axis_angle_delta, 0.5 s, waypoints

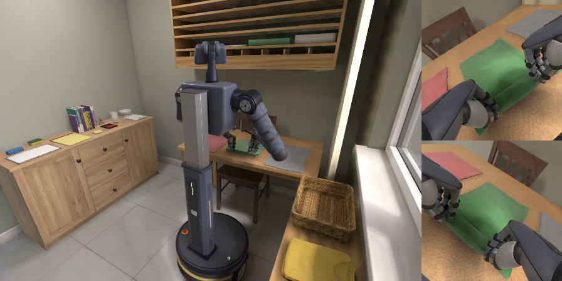R 411 -71 81, -19 19 -96, 95 27 -14, 0, tips 15 35 125, 21 50 126, 4 49 126, -13 47 122, -28 49 109. L 396 64 81, -15 -23 -96, -99 6 14, 1, tips 15 -36 126, 21 -52 126, 4 -52 126, -12 -47 121, -27 -49 109. Base. Camera -924 -710 788, 74 55 -39, 59 -81 -3

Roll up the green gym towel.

right position: 2.6 0.3 2.4; rotation: -0.11 0.99 0.03 15.5; thumb: 0.1 1.7 -0.6; index: -0.1 -1.0 -0.4; middle: 0.1 -0.5 -0.3; ring: 0.0 0.0 0.0; little: 0.0 0.0 0.0
left position: 2.7 0.3 2.4; rotation: -0.12 0.99 0.00 14.9; gripper: 0.0; thumb: 0.1 -1.6 -0.5; index: -0.1 0.9 -0.3; middle: 0.0 0.5 -0.2; ring: 0.0 -0.1 0.0; little: 0.0 0.0 0.0
base: 0.0 0.0 0.0
